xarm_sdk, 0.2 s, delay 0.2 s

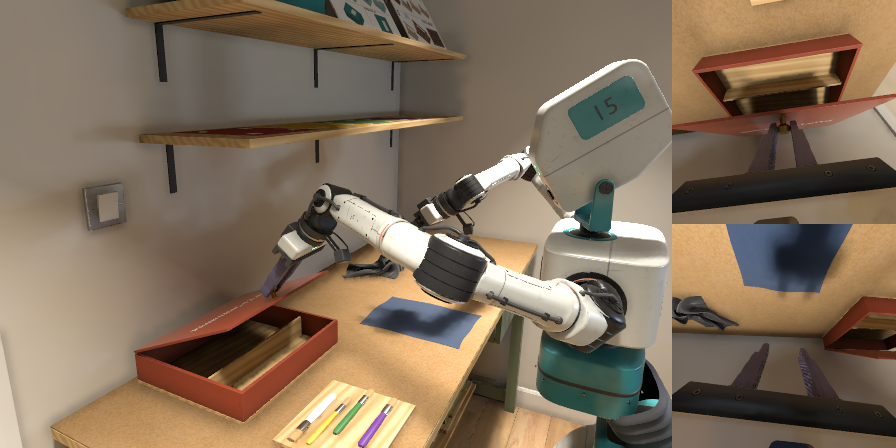R 555 -88 210, 76 9 -64, -2 99 12, 55. L 651 338 207, 61 1 -79, -1 100 0, 24. Base. Camera 30 1109 596, 49 -83 -25, -86 -51 -1
right.set_servo_cartesian([555.0, -88.3, 210.4, 169.6, 49.4, 173.2])
right.set_gripper_position(365)
left.set_servo_cartesian([651.2, 338.5, 206.9, -179.7, 37.8, -179.0])
left.set_gripper_position(157)
base.move(0.0, 0.0, 0.0)

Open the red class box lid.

right.set_servo_cartesian([562.7, -13.9, 199.4, 169.0, 57.5, 186.6])
right.set_gripper_position(219)
left.set_servo_cartesian([652.2, 338.4, 206.5, -179.6, 38.1, -179.0])
left.set_gripper_position(120)
